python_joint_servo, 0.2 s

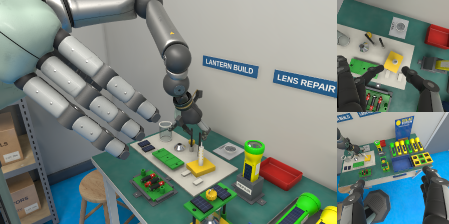R joints 115 78 -77 142 -70 11 -142, 457 -206 482, 53 43 -73, 60 -80 -4, 126, tips 0 -75 145, 23 74 147, 0 74 147, -23 74 147. L joints 100 34 -124 105 -76 -21 -51, 549 296 166, 25 36 -90, 84 -54 2, 39, tips 0 29 145, 23 -101 131, 0 -28 147, -23 -101 131. Torso joints 838. Base. Camera 569 -464 587, -14 90 -41, 99 14 -2
right.servo_j([2.000, 1.357, -1.344, 2.470, -1.222, 0.195, -2.482])
right.gripper.move(0.126)
right.move_thumb(0.000, -0.075, 0.145)
right.move_index(0.023, 0.074, 0.147)
right.move_middle(0.000, 0.074, 0.147)
right.move_ring(-0.023, 0.074, 0.147)
left.servo_j([1.743, 0.593, -2.159, 1.827, -1.325, -0.362, -0.892])
left.gripper.move(0.039)
left.move_thumb(0.000, 0.029, 0.145)
left.move_index(0.023, -0.101, 0.131)
left.move_middle(0.000, -0.028, 0.147)
left.move_ring(-0.023, -0.101, 0.131)
torso.move(0.838)
base.move(0.000, 0.000, 0.000)

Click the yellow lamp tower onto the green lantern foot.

right.servo_j([1.999, 1.358, -1.345, 2.473, -1.219, 0.191, -2.481])
left.servo_j([1.717, 0.503, -2.172, 1.630, -1.350, -0.223, -0.878])
left.move_index(0.023, -0.103, 0.129)
left.move_middle(0.000, -0.028, 0.146)
left.move_ring(-0.023, -0.102, 0.129)
torso.move(0.841)
